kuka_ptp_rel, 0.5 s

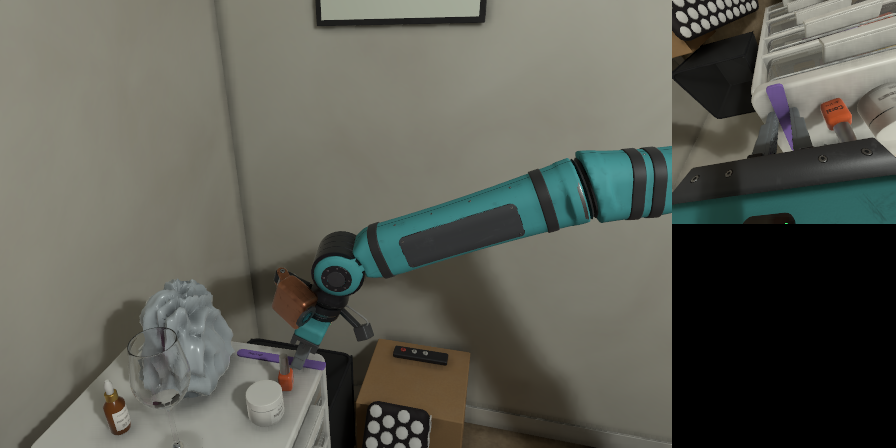R joints -52 23 89 -3 46 8, 612 690 15, 26 27 -93, -72 70 0, 18. Camera -81 956 632, 81 -41 -43, -47 -88 -4

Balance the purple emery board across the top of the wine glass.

PTP_REL {A1 -0.11, A2 -1.81, A3 -0.14, A4 0.03, A5 1.96, A6 -0.02}
GRIP(11.0)
